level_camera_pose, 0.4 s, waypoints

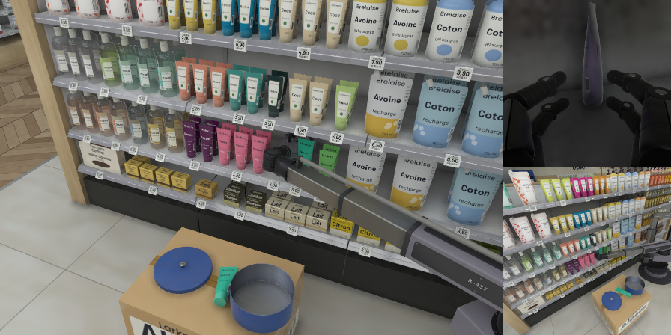R 214 826 1464, 57 12 82, 82 0 -57, 46, tips 18 -31 147, 18 31 147, -18 31 147, -18 -31 147. Camera 1353, 0 55 84, 100 0 0
R553707616557512582582500443046t500500500i500500500m500500500r500500500

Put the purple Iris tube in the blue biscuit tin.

R564707627559512580580500440046
